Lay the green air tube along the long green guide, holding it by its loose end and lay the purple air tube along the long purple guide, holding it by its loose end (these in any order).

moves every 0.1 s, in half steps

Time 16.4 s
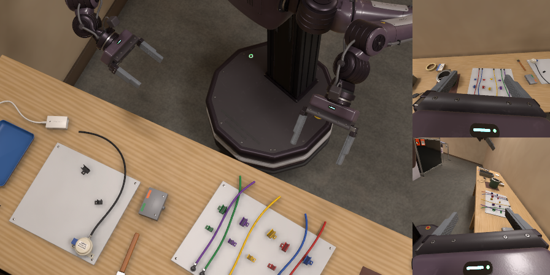C567 R429917471577532445456464418110e391892588 L535885396460548422415513551110e617888484

R500498503 L500498503
B497496500
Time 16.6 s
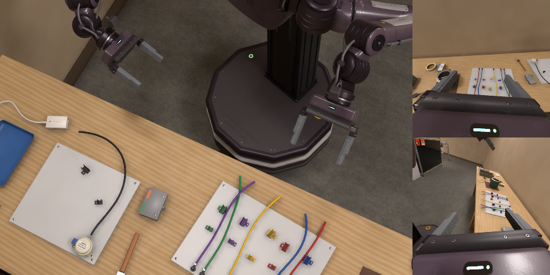C567 R429917471577532445456464417110e391892588 L535885396460548422415513551110e617888484

B490487500
B481475500
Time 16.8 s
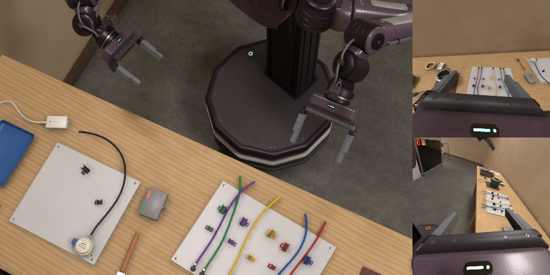C567 R429917474577533445456465417110e390892591 L534886399460548422415513551110e616888487

B473465500
B467458500
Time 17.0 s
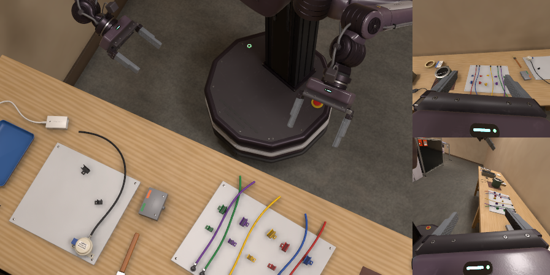C567 R427917486577532445456464417110e389892601 L533885411460548422415513551110e615888497

B465456500
R501500498 B467457500
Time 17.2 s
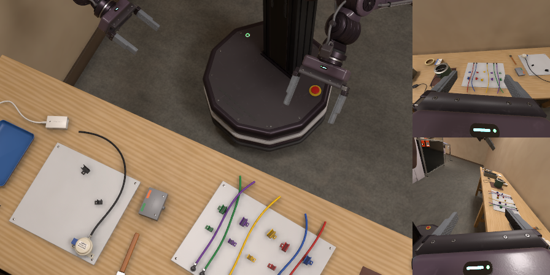C567 R426917500577532445456464418110e388892613 L531884425460547421415513551110e614888509

B472463500
B479472500
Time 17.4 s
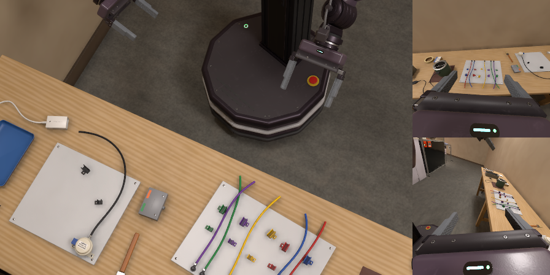C567 R424917508577532445456464418110e386892623 L530884433460547421415513551110e612888520

B488484500
hold
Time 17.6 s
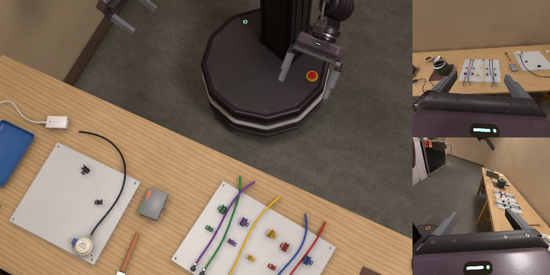C567 R423917513577532445456464418110e386892628 L529884438460547421415513551110e612887525

hold
hold
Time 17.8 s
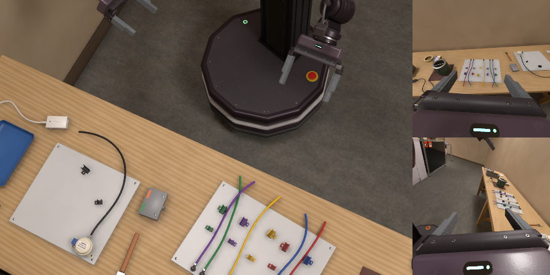C567 R424917511577532445456464417110e386892628 L530885436460548422415513551110e612888525

hold
hold
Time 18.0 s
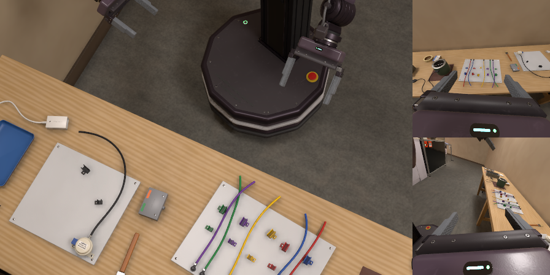C567 R424917511577533445456464417110e386892628 L530885435460548422415513551110e612888524

hold
hold
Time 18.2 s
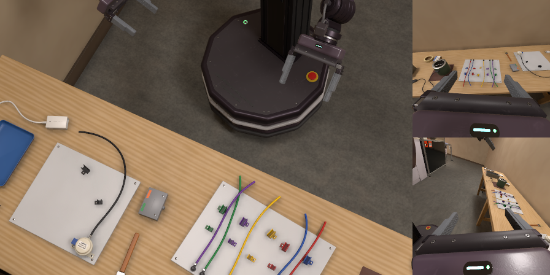C567 R424917512577532445456464418110e386892628 L530885437460548421415513551110e612888525

hold
hold
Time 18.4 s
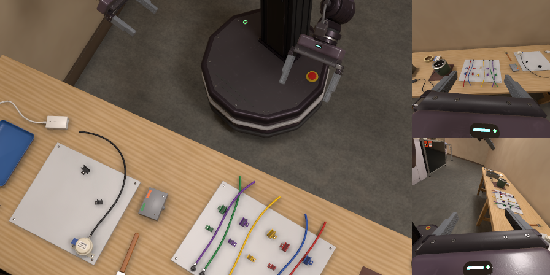C567 R424917512577532445456464417110e386892628 L530885436460548422415513551110e612888525

hold
L496514499500502500460
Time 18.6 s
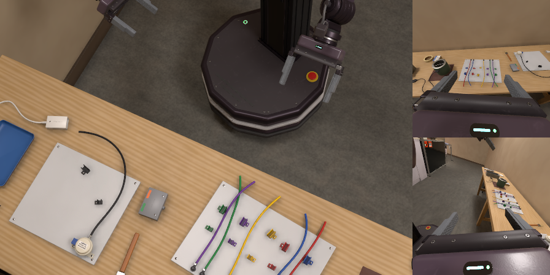C567 R424917512577532445456464417110e386892628 L530885436460548422415513551110e612888525

L487534494502504501460
L479554487502506501460
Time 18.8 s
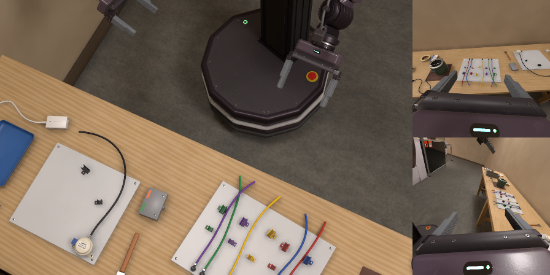C567 R424917512577532445456464417110e386892628 L528890435458548423416512553109e612888525

L473570482502508501500
L469582478502510504460e497516500
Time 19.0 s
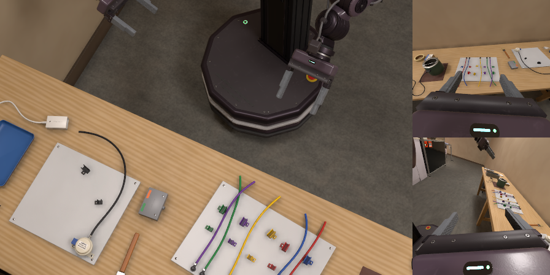C567 R424917512577532445456464417110e386892628 L524899432456549425418511556080e612889526

L467588477502510504460
L465590476502512504460
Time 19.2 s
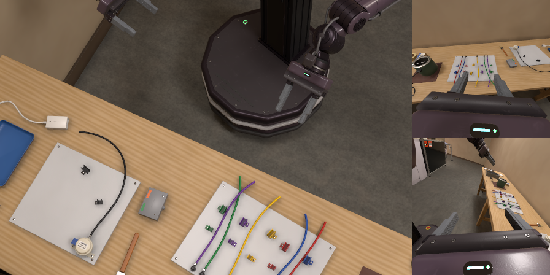C567 R424917512577532445456464417110e386892628 L520909429452549427420509559051e612890526

L465592476503512503465
L466592479503510503500e493504465
